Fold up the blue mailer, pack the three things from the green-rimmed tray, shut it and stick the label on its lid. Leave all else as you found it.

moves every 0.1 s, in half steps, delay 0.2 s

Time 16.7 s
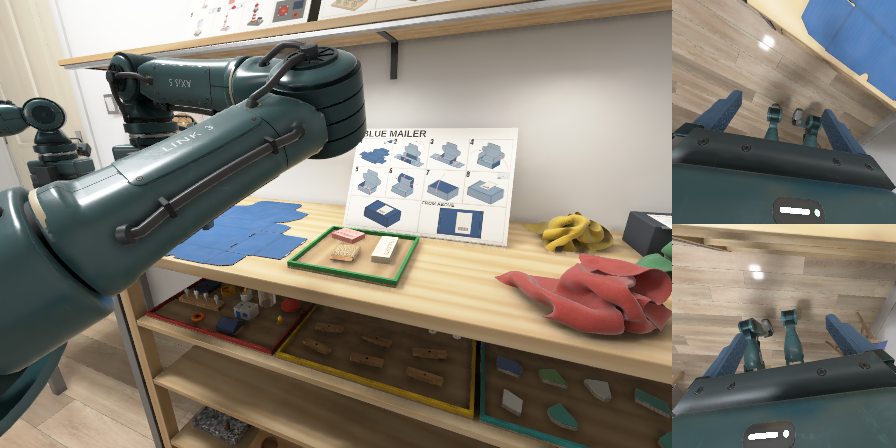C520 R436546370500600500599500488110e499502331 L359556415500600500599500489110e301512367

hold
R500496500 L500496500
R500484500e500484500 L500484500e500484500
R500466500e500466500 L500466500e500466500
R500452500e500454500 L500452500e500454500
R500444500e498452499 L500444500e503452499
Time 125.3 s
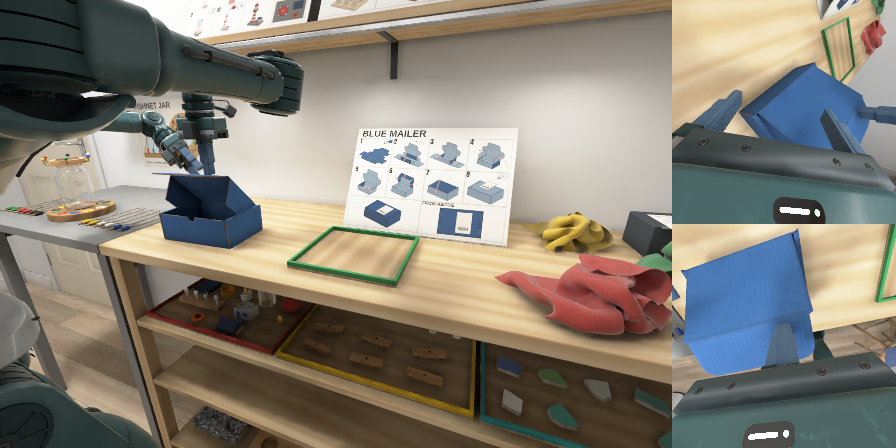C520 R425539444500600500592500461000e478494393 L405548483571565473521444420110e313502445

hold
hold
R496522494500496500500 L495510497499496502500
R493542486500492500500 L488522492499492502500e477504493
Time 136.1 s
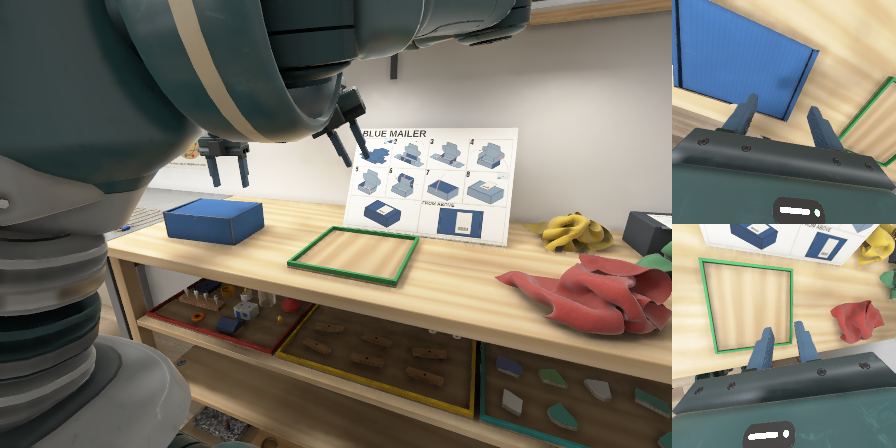C520 R515529415543589514590459484029e550474364 L434548453502600509598500482070e367475415

B498474509
B498477508
B499480507
B499483506
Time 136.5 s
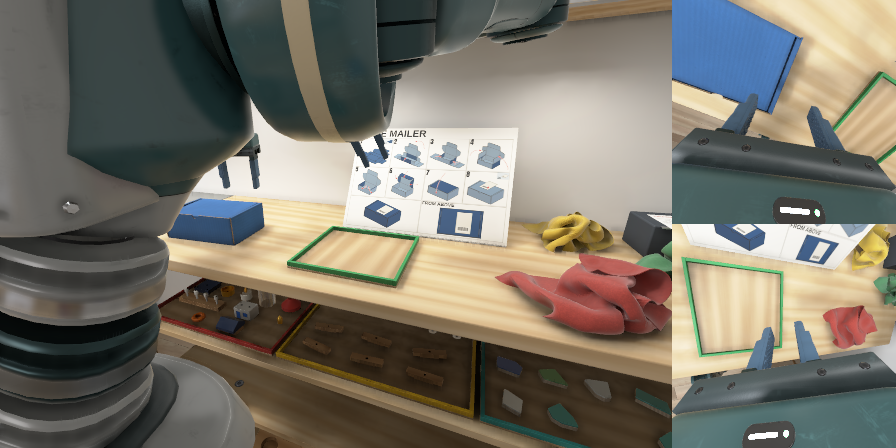C520 R524529413542589515590459487029e561474363 L441548449502600509599500485070e376475409

B499487504
B499492503
B500496502
hold
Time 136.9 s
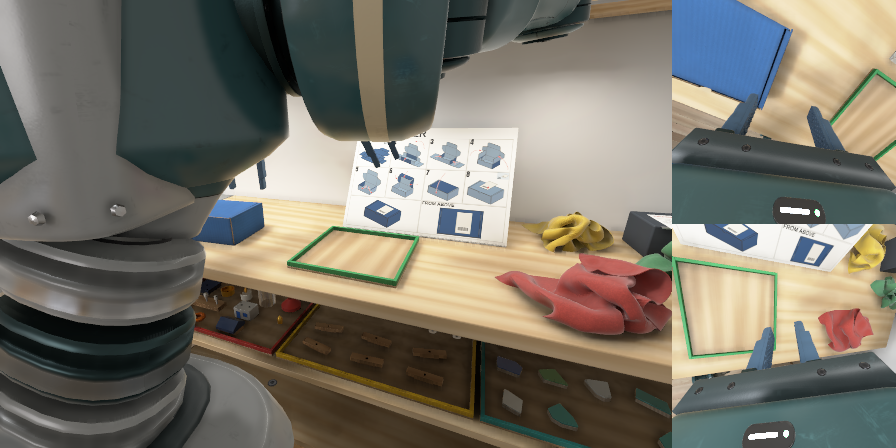C520 R528529412542589516591460488029e567474363 L446548446502600509599500486070e381475405

hold
hold
hold
R548510483513512506500
R597520469525526512500
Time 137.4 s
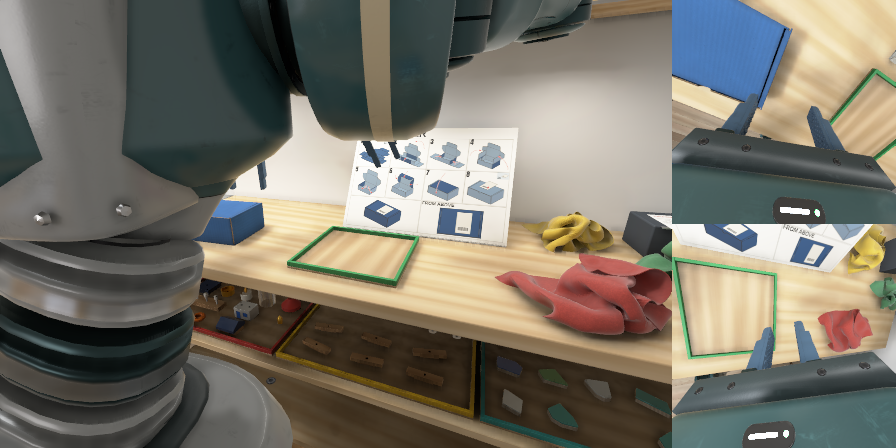C520 R528529412542589516591459488029e568474363 L446548446502600509599500486070e382475405

R623526461532532517500
R623526465532532515500
R620524471531532515500e565524367
R619522468531532515500
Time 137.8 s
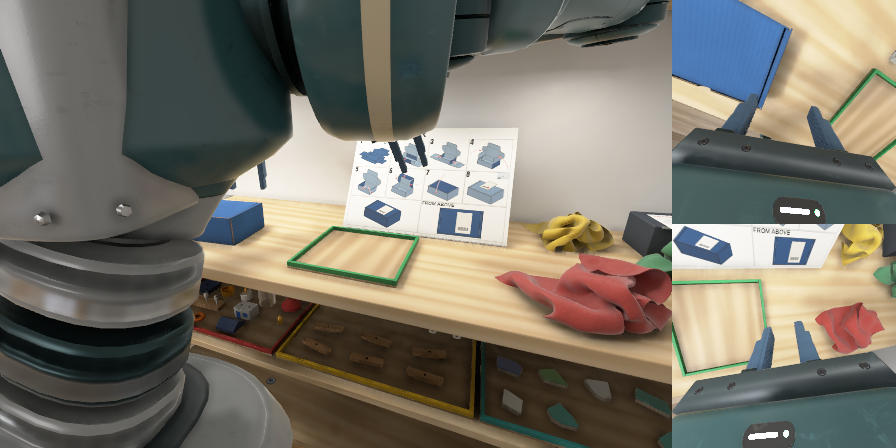C520 R545532407538589523590469470029e581478348 L446548446502600509599500486070e382475405

R619522464532532515500
R615524458531532515500
R615522453531532515500
R614522448531532515500
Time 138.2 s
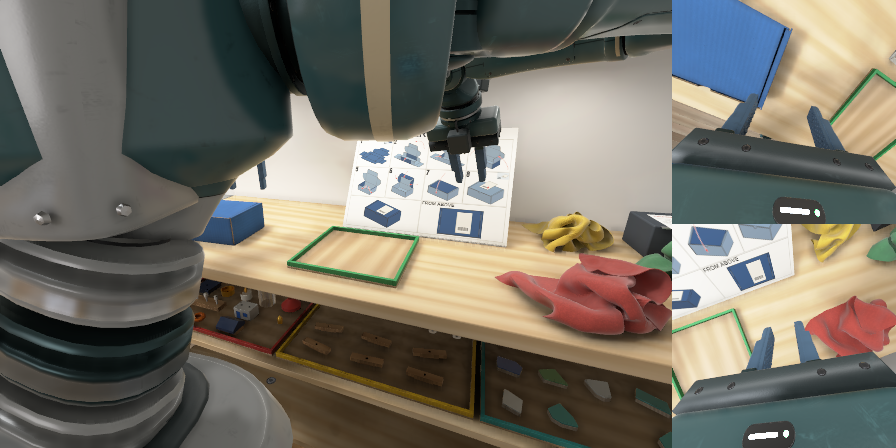C520 R570537400536587535582489444029e592484319 L446548446502600509599500486070e382475405

R611522444531532515500
R613522445531532515500
R614520452531530515500e473508412
R613518459532532515500e475508431
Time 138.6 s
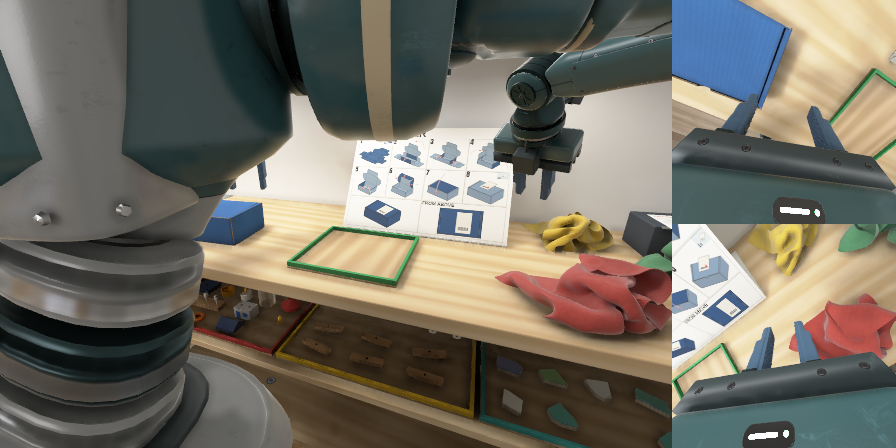C520 R594542389536581546567512426029e591487292 L446548446502600509599500486070e382475405

R608514469534534516500e482508454
R605512479534536516500e490504475
R603512494534536516500e498508499
R606508502536536517500e505508513
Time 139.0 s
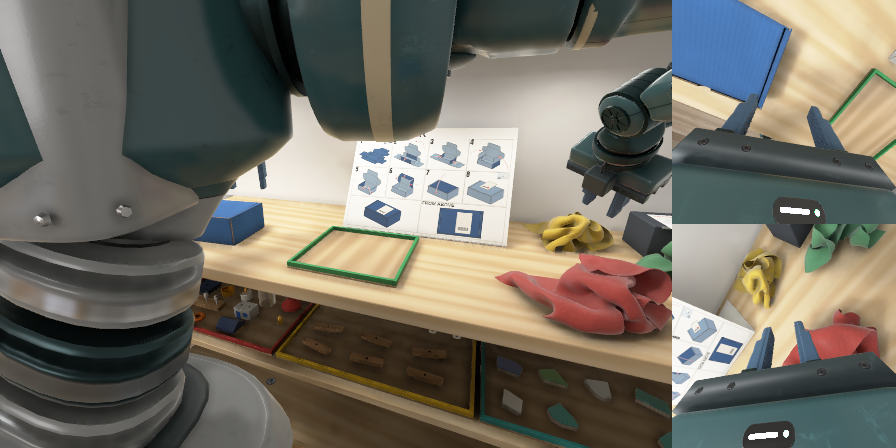C520 R618546379540573555545537419029e587488277 L446548446502600509599500486070e382475405

R608508510536536517500e510506529
R611508513536536517500
R611508518537538515500
R611508518534538516500
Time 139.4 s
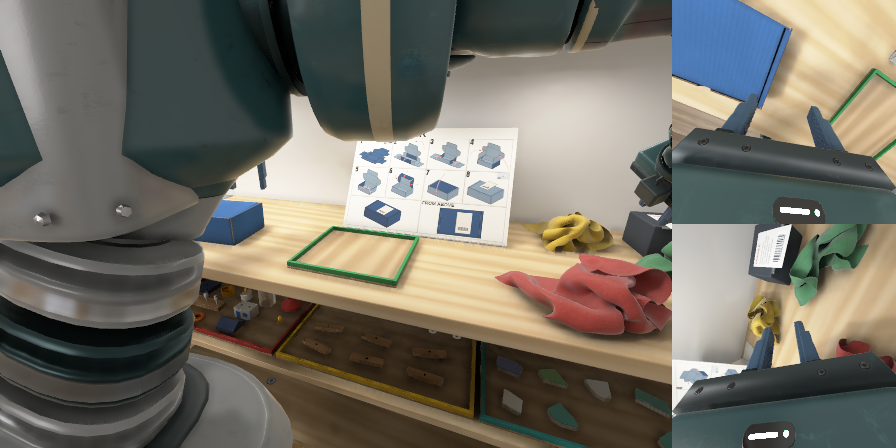C520 R640548378546564562518561423029e588490279 L446548446502600509599500486070e382475405

R610506519534536516500
R604506519532534515500
R567504512522522510500
R528502507
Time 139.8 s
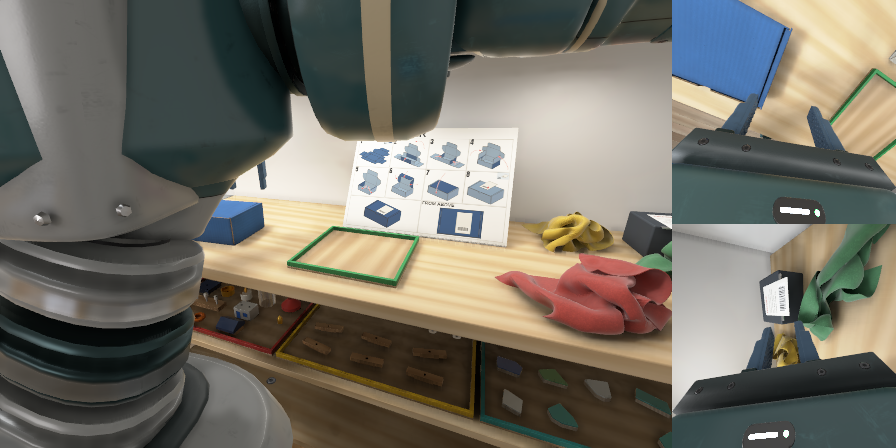C520 R664550381556553563491580441029e592489293 L446548446502600509599500486070e382475405

hold
hold
hold
R499500502
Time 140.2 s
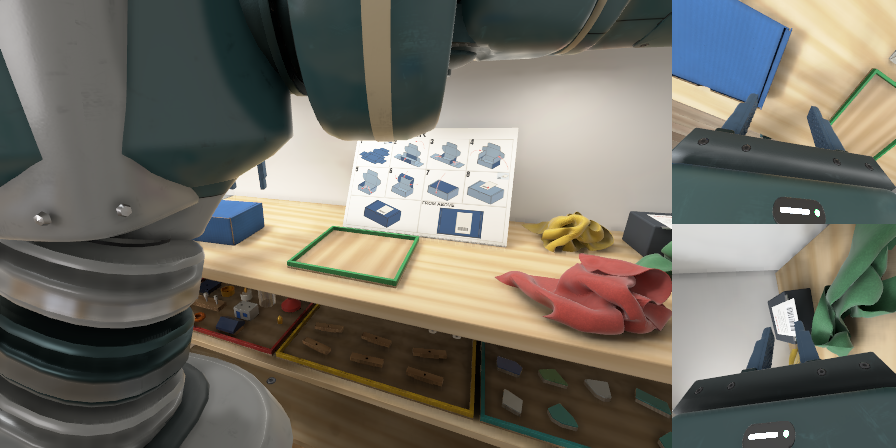C520 R672550383560550563482585450029e593489301 L446548446502600509599500486070e382475405

R501502503503502499500
R504508506
R506518507504500497500
R506522512505500498500
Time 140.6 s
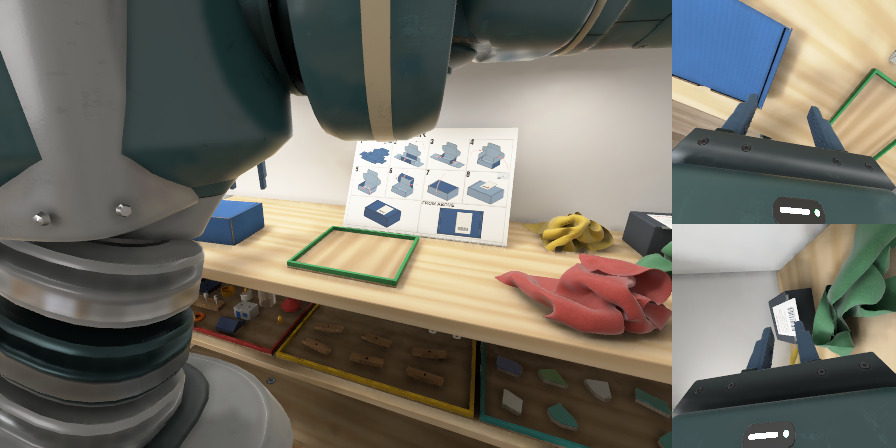C520 R673551383560549563482585451029e593489301 L446548446502600509599500486070e382475405

R506526507
R506522505505500498500
R509522509505500498500
R515530514505502498500
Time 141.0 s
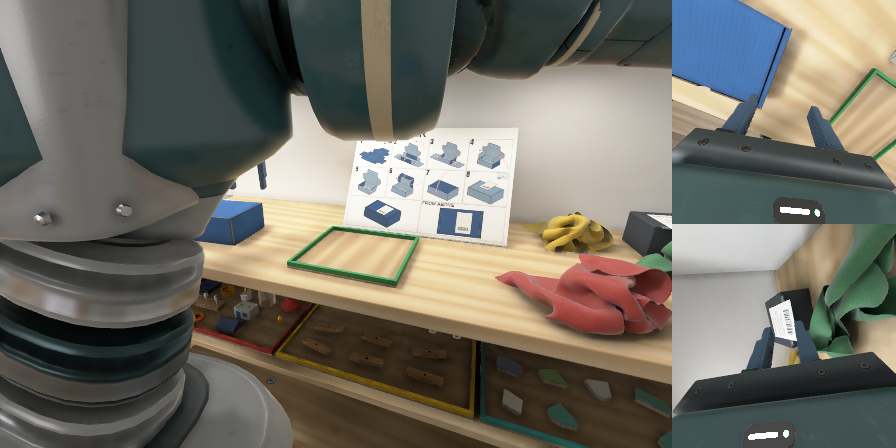C520 R674555385560547565483587453029e592496304 L446548446502600509599500486070e382475405

R517534526505502498500
R515530529
R513518533
R510512534
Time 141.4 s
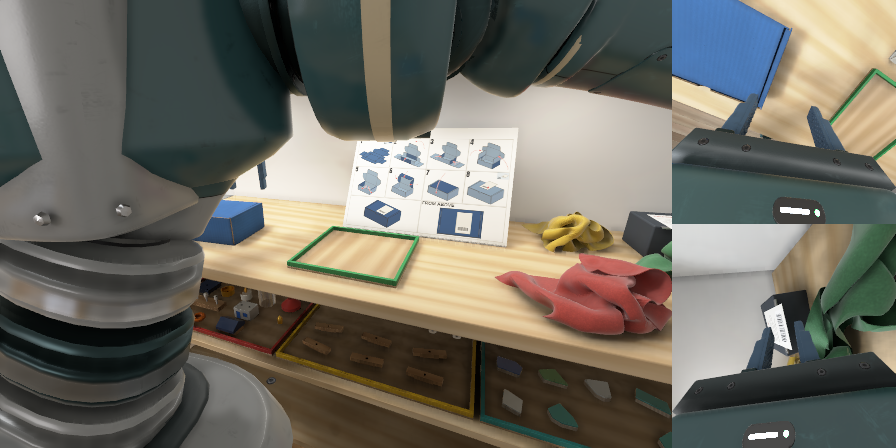C520 R677561389561544565484588456029e591503309 L446548446502600509599500486070e382475405

R510508531500500500485
R507498519
R504490506501500498471
R501488498
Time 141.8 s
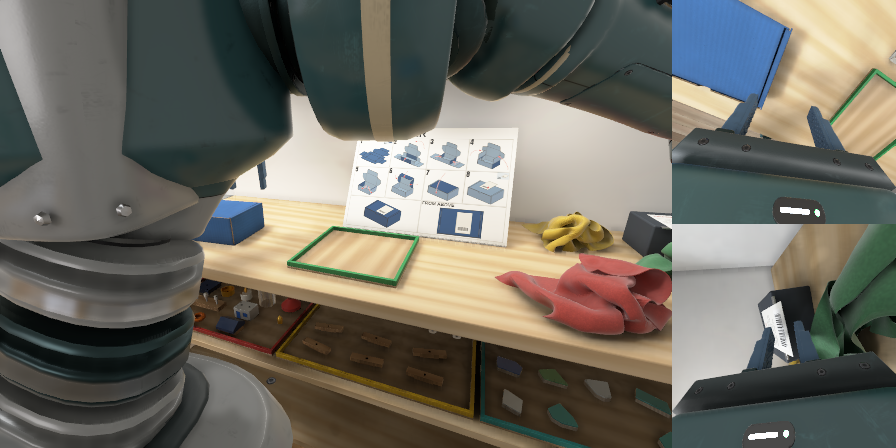C520 R679564395561544565484588456024e589507321 L446548446502600509599500486070e382475405

R500492500
R500496500
hold
hold
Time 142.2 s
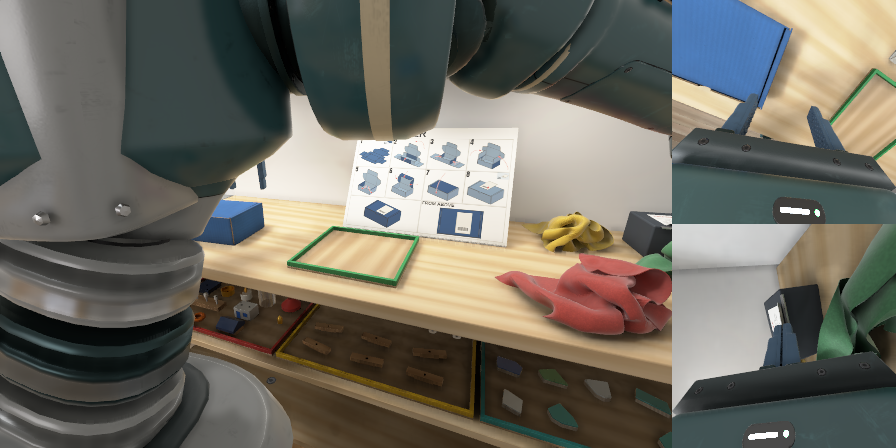C520 R679561396562543566485589457000e589506322 L446548446502600509599500486070e382475405

R497494496506500501500 L503500499500500500497
R496480494514500498500 L504500500500500500497
R495466491519500493500 L505500498
R495452487521500492500e505508447 L505498498
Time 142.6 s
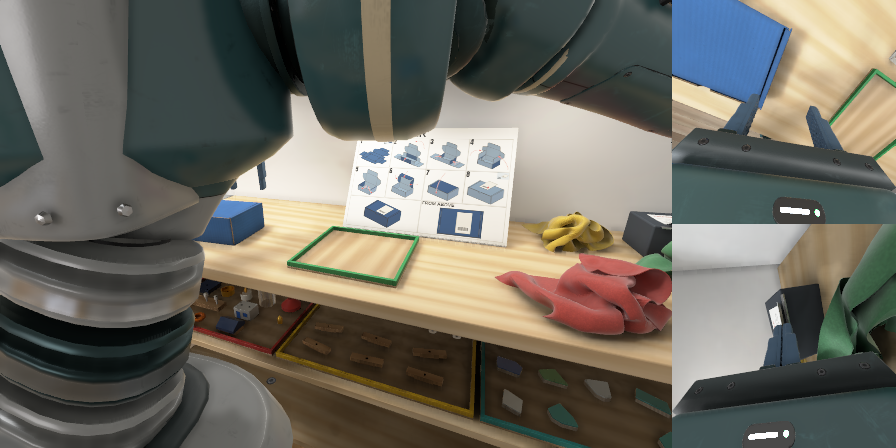C520 R679560396562540567485590460000e589507320 L446548446502600509599500486067e382475405

R495442487521500492500 L506500501500502500500
R491442487520500494500 L508500502500502500497
R481458484513498495500
R475472483509498495500 L504500500
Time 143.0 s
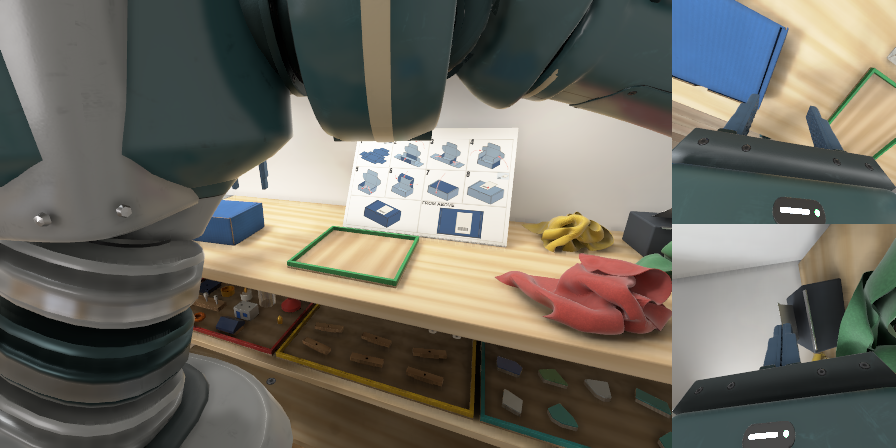C520 R678550393564526572490596474000e589509310 L447548446502600509599500486064e383475405

R470476484508498497500 L504500500
R463482480507496499500 L504500500
R453486478505494498500 L504500500
R447494472504494497500e462552444 L504500500500502500497
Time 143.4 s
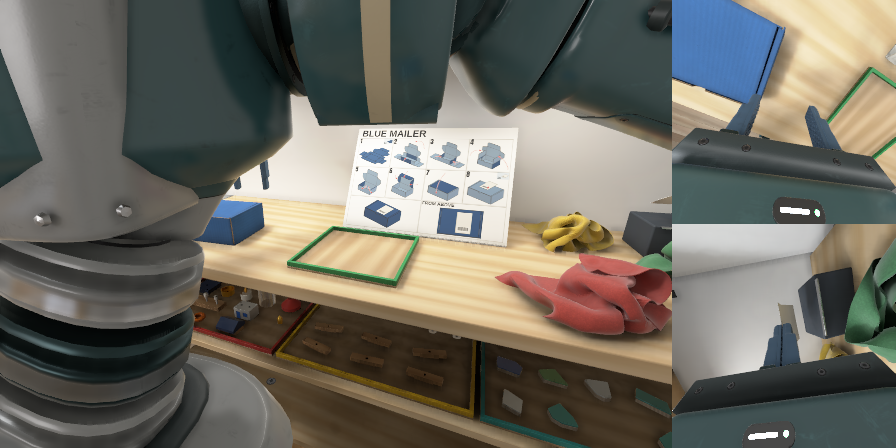C520 R671544390563520575493598480000e586516295 L448548446502600509599500485064e384476406

R440496472503494499500e456556448 L505500498
R423496470503492499500e446556441 L505500498
R405494468504492497500e438552435 L507500499500500500497
R395496474503492499500e429556444 L509500500
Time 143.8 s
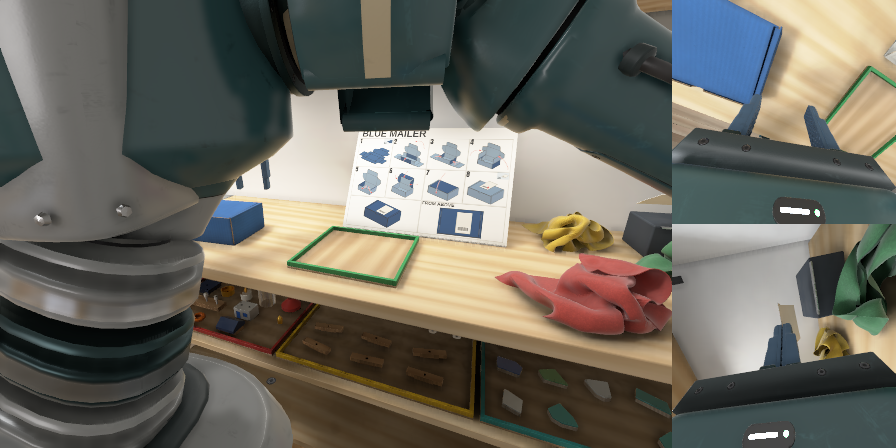C520 R657543384559518579495598481000e577528284 L449548446502600509599500485061e385476406

R391496488503492499500 L509500500500502500500
R393498506503494499500 L508502502
R392500522 L508502502500502500495
R393500538 L509500500
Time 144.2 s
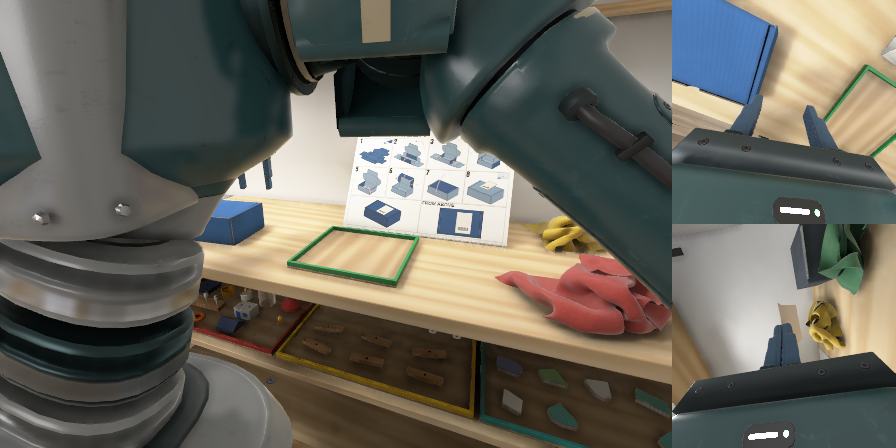C520 R638542381555517582496598482000e565537276 L451548446502600509599500484058e386476406

R393500549 L507500499
R396500557 L507500499
R396500561 L509500500500502500496
R398500560e420538561 L509500500
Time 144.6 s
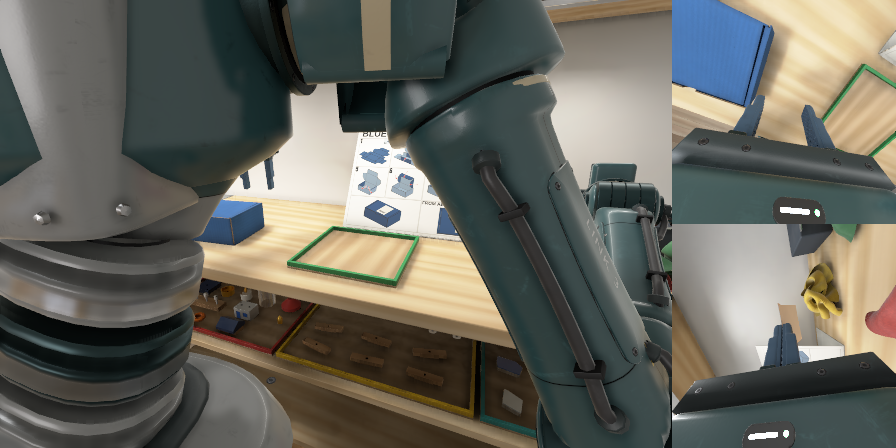C520 R615543389555516582496598483000e546553282 L453548446502600509599500483053e387476406

R396500559 L509500500
R396500557 L507500499
R400500552 L507500499
R434500535e457506521
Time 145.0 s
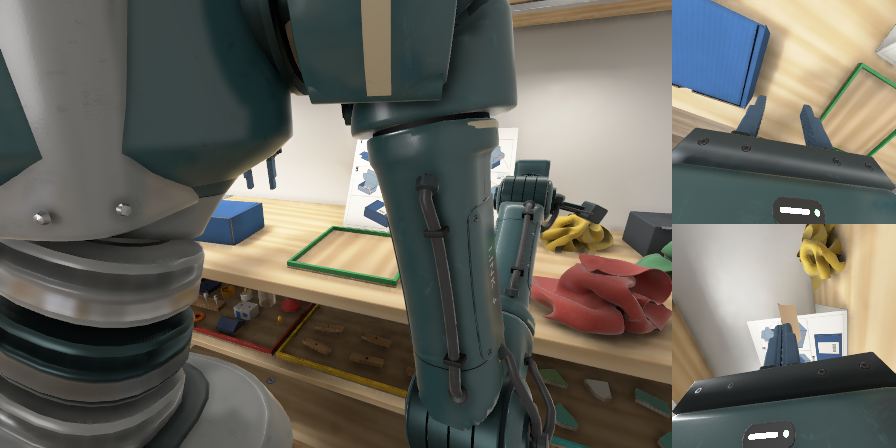C520 R591543403555516582496598483000e523563299 L455548446502600509598500482049e389476407

R476500513e517500488 L502500501500500500497
Re547496471
Re550494470
R469502514e508498493 L503502499
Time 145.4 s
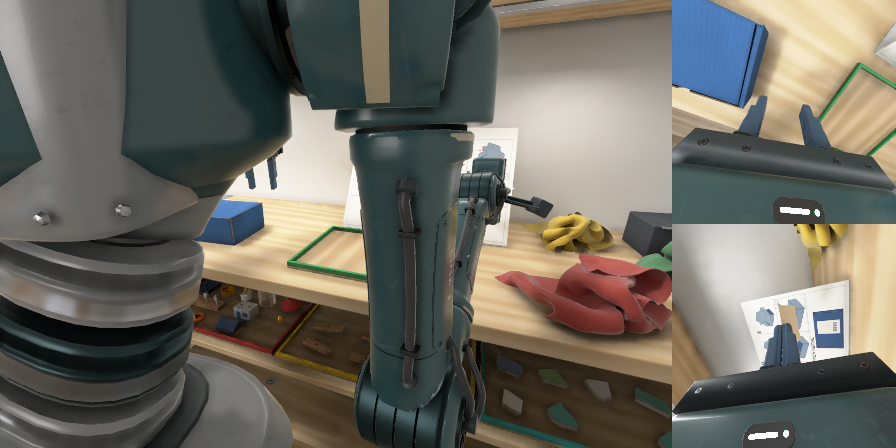C520 R582543407555516582497598483000e518564302 L455548446502600509598500482046e390476407

R427502532e449506524 L504502500500502500500
R430498531e448506526 L504500500
R466498515e493502506
Re528498489 L503498499500500500497
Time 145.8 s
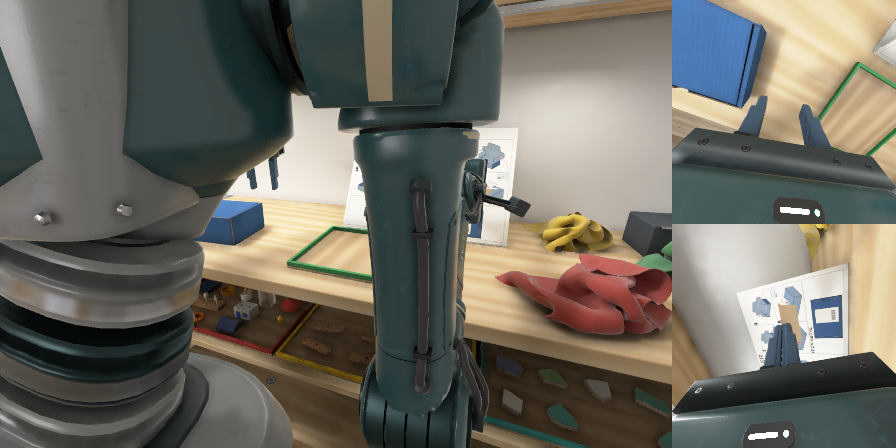C520 R573543411554516582496598483000e519563301 L456548446502600509598500482046e390476407

R474502508e502500496 L504500500
R427502523e452500513 L504500500
R424500524e456502514 L504502500
R461500512e499500502 L502500501
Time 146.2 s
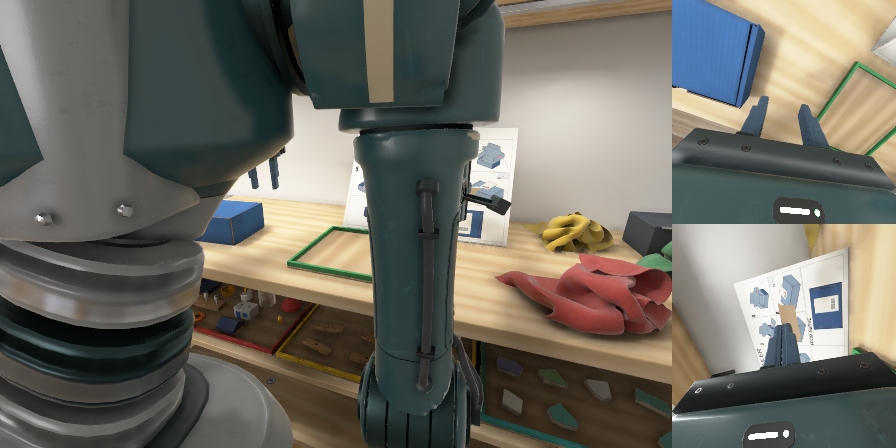C520 R567543413555516582496598483000e518564302 L457548446502600509598500482043e391476407

Re532500493
R485500504e521500497 L503498499500500500497
R439500515e482502509 L503500499500502500500
R418500523e474500517 L504500500
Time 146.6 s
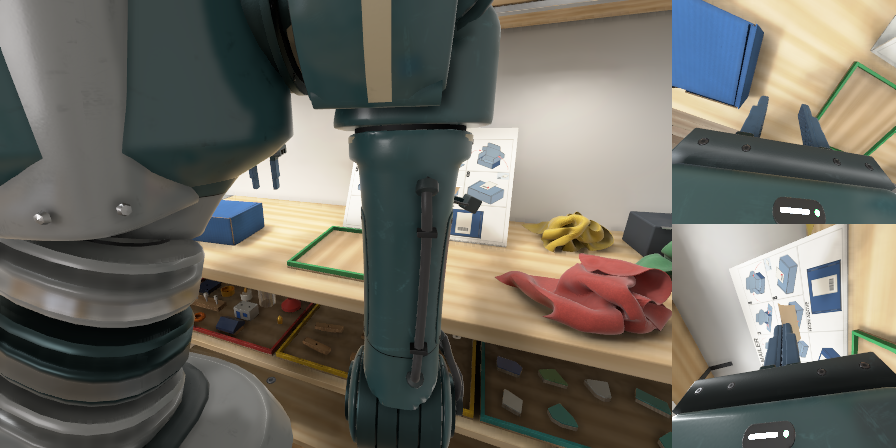C520 R559544416555516582497598483000e515564303 L457548446502600509598500482043e391476407

R446500516e504500511
Re534500503
R496500500e540500499
R457500506e499500506 L504500500
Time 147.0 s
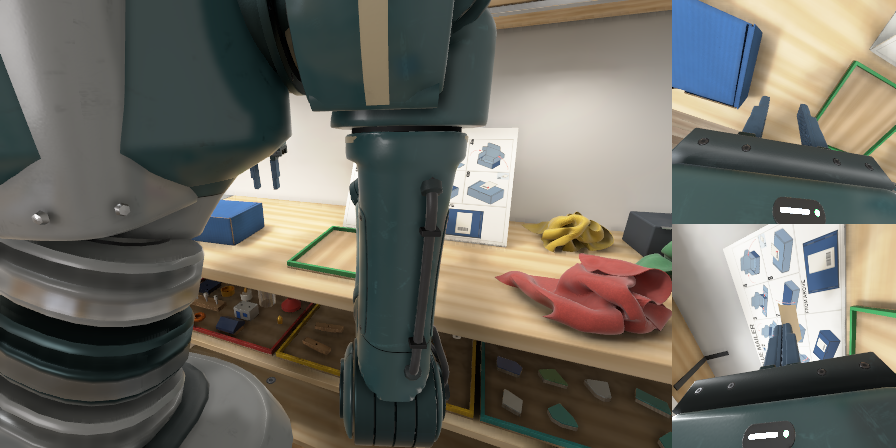C520 R547544419555516582497598483000e514564305 L458548446502600509598500481040e392476407

R411500515e479500521 L506500501500500500497
R383502522e494500537 L507500499
R381502523e511498552 L507500499500502500497
R383502522e508496562 L509500500
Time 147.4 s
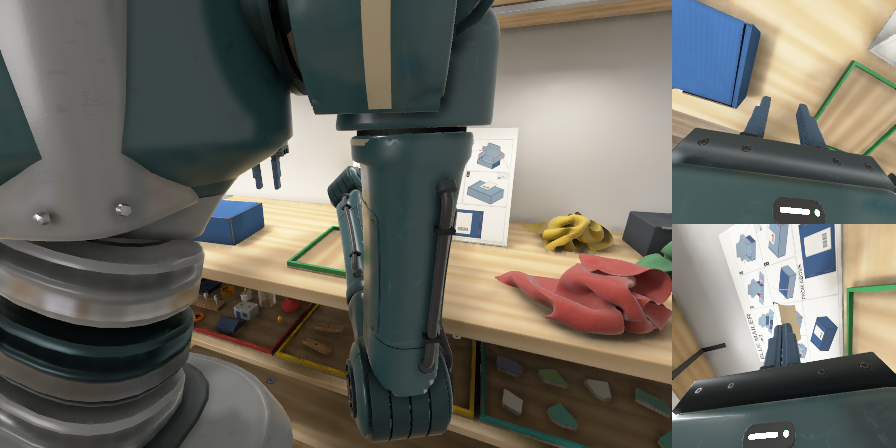C520 R535544421554516582497598483000e515564307 L459548446502600509598500481037e393477407

R383500522e505492573 L509500500
R382500524e493486581 L509500500
R386502525e477482580 L509500500500502500496
R384502529e467474584 L509500500
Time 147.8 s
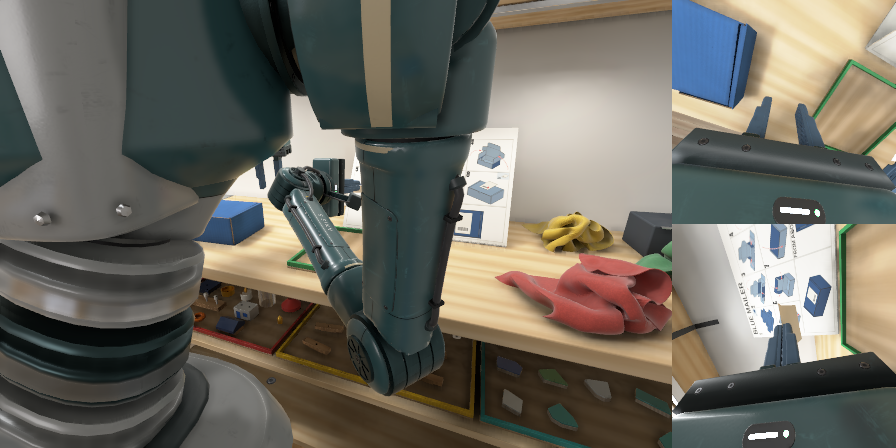C520 R507544427555516582497599483000e516562324 L461548446502600509598500480034e395477408

R391502530e467468584 L507500499
R430500522e478476556 L504500500
R473500509e491490523
R497502501499498502500
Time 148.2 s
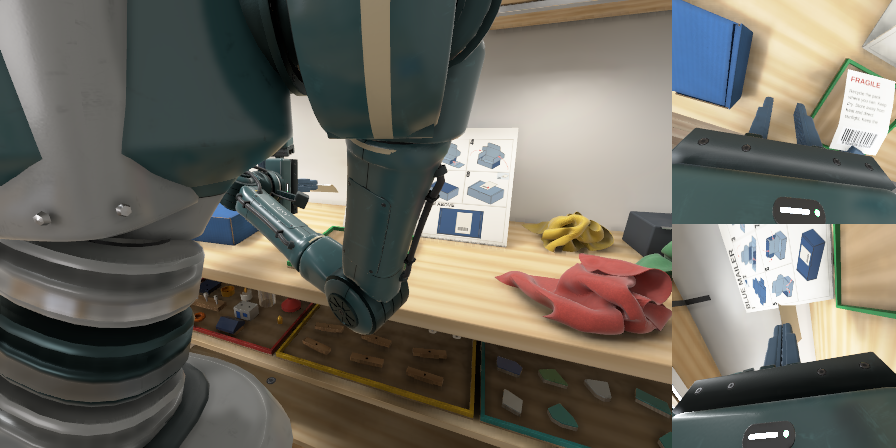C520 R486544433555515582497599483000e510556340 L462548446502600508598500479030e396477408

hold
R500500500
hold
hold
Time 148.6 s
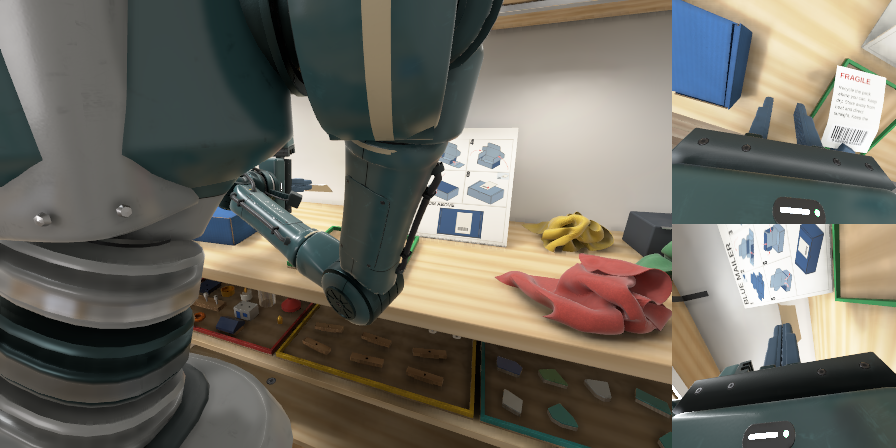C520 R486545433554516582496598483000e510556340 L462548446502600509598500479030e396477408

L497500501
hold
hold
hold
hold
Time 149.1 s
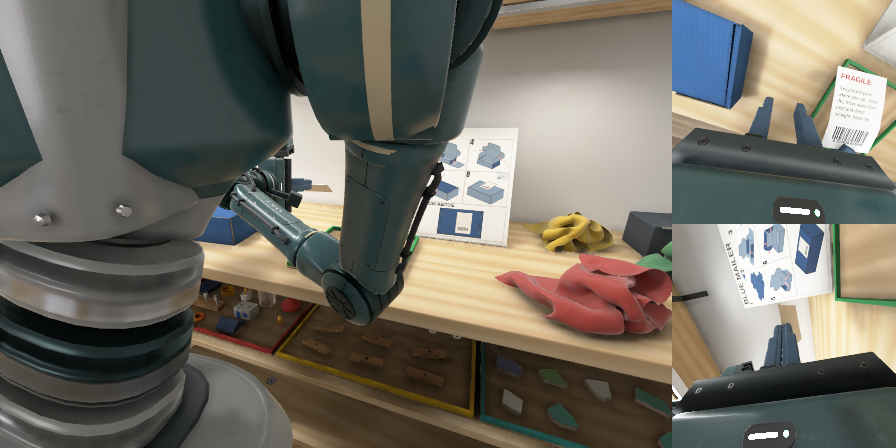C520 R486544433554516582496598483000e510556340 L462548446502600509598500479030e396477408

Re514494513
hold
hold
R500502500
hold
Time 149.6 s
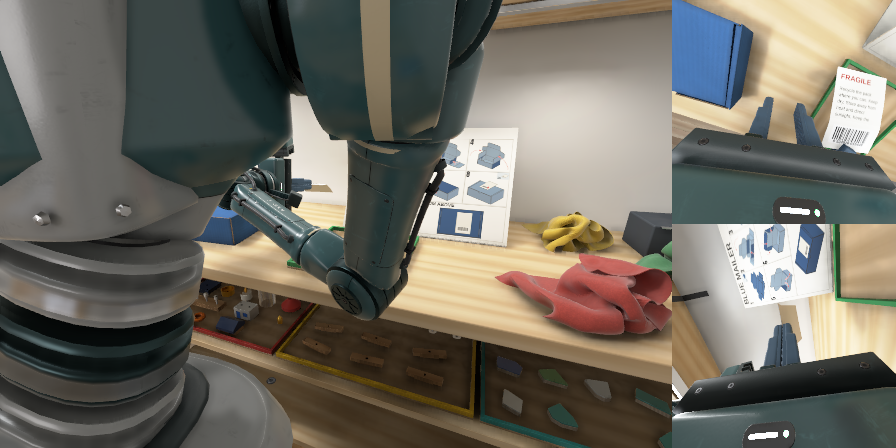C520 R486544433554516582496599483000e511555342 L462548446502600509598500479030e396477408

hold
hold
B500501500
B500503499
B501507499
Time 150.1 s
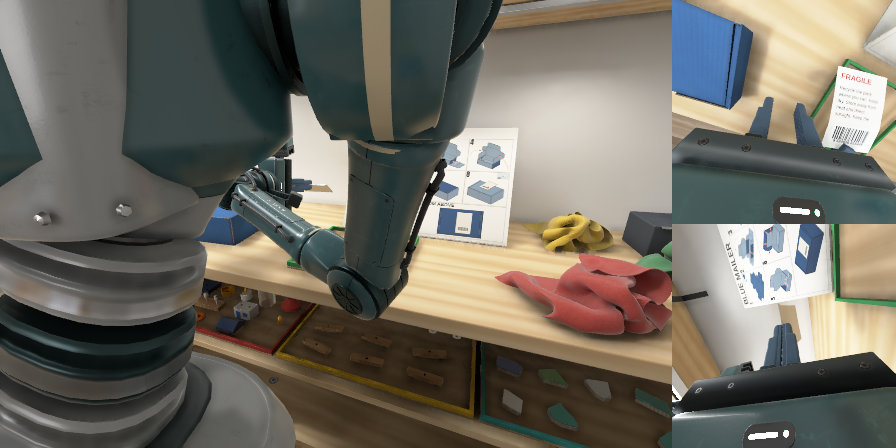C520 R486545433554516582496598483000e511556342 L462548446502600509598500479030e396477408

B502511498
B502515497
B502519496
B503522495
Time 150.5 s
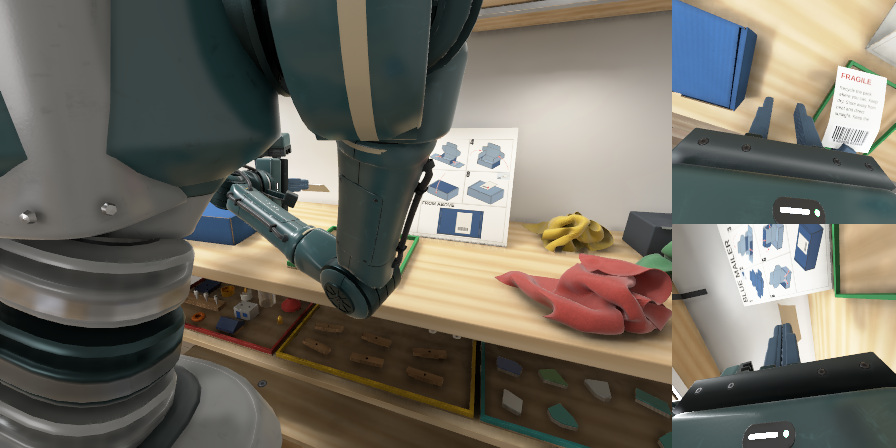C520 R483545434555516582496598483000e509556342 L460548447502600509598500478030e393477409

B503525495
B504528495
B504531494
B505533493
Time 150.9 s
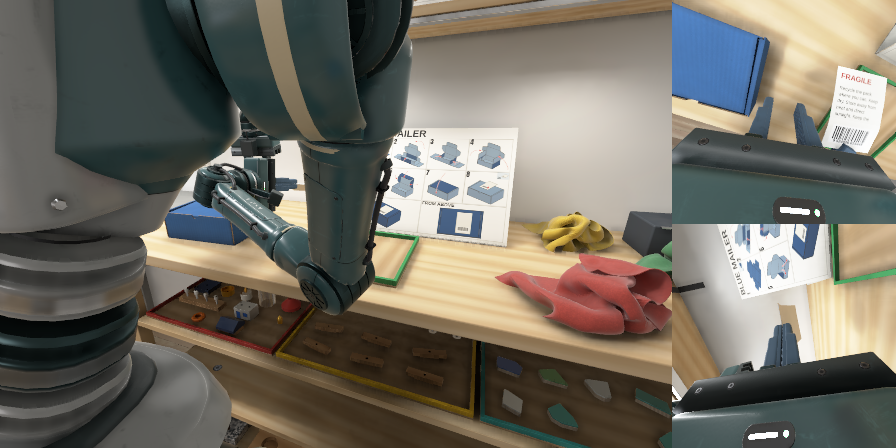C520 R476545437556516581496598483000e501556345 L452548450502600508597500477030e386477413

L500500500 B505536493
B505537493
B505538492
B505539492
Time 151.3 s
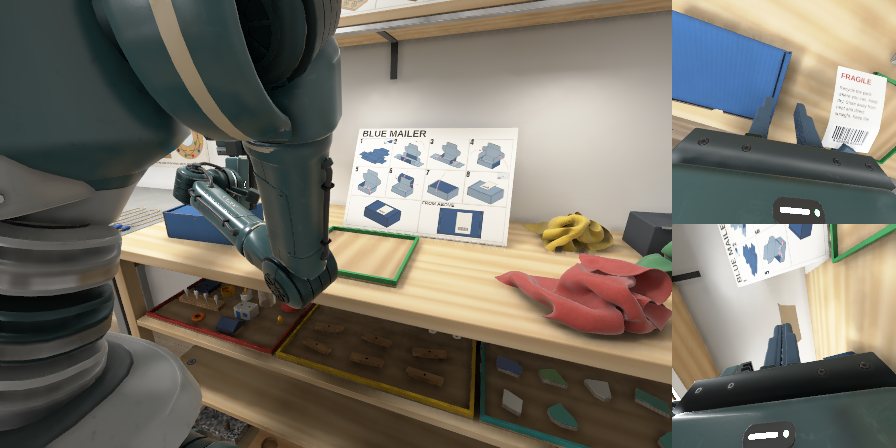C520 R465545441557516580496598483000e489556349 L441548455502600508597500475030e375477419

B505539492
B505540492
B505540492
B505539492
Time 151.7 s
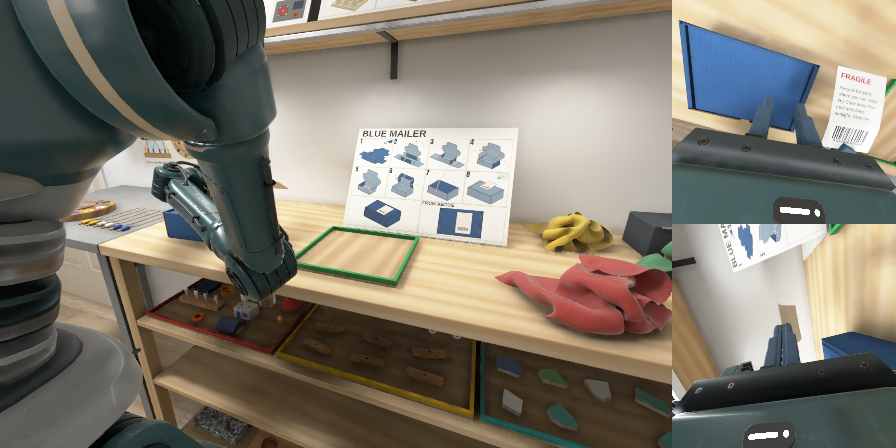C520 R452545447559516579495598483000e474556354 L429548461503600508596500473030e362477426

B505537492
B505536493
B505534493
B504532494
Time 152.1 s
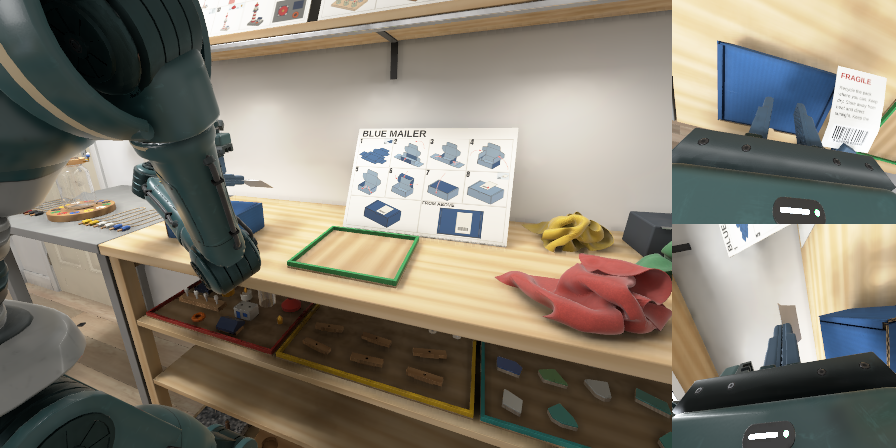C520 R440545452561516577495598483000e459556359 L417548467503600508596500471030e349477434

B504530494
B503527495
B503523495
B502520496
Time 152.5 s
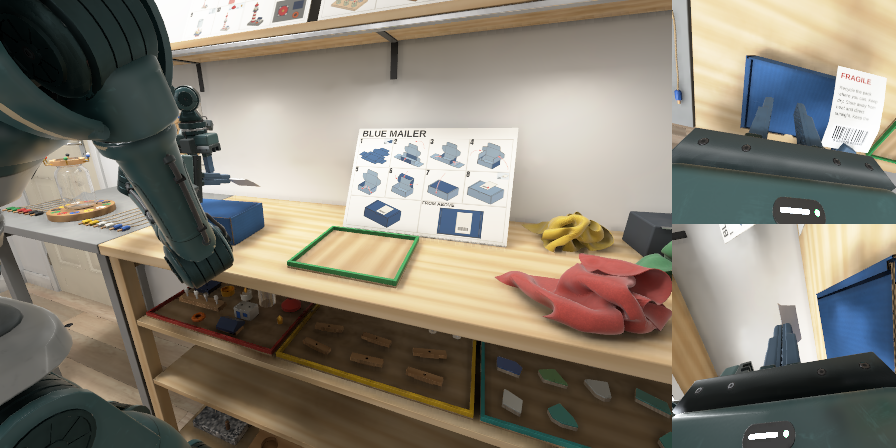C520 R430545457562516576495598483000e447556364 L408548472503600508595500469030e339477441

B502516496
B502513497
B502509498
B501505499
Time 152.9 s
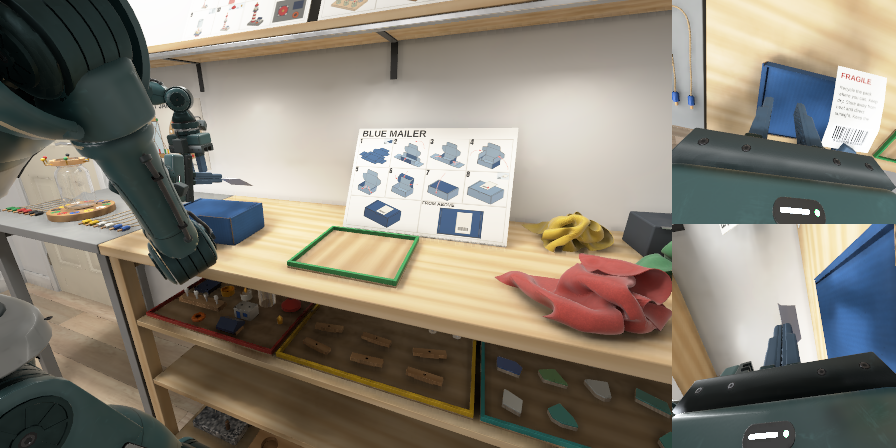C520 R424545460563516576495598484000e440556366 L402548476503600508595500468030e332477445

hold
hold
hold
hold
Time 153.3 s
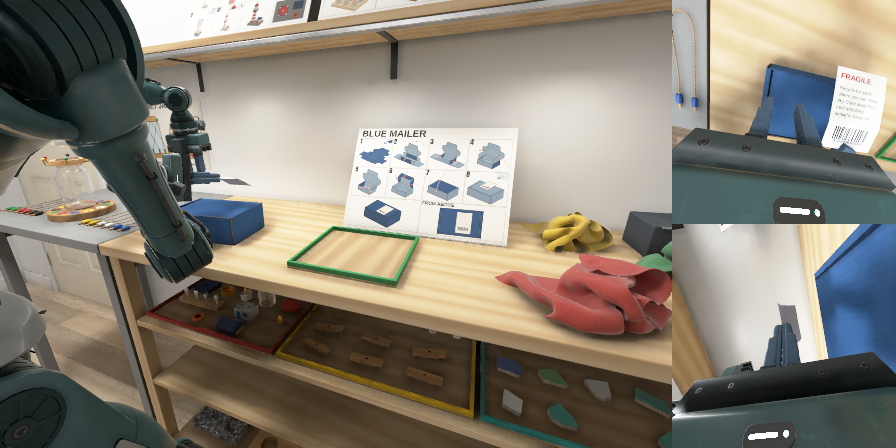C520 R423545461564516575494598484000e438556368 L401548476503600508595500468030e330477447

R490508489 L517504497
R483514476 L536506495
R481520471 L545508493
R484522473 L545508493
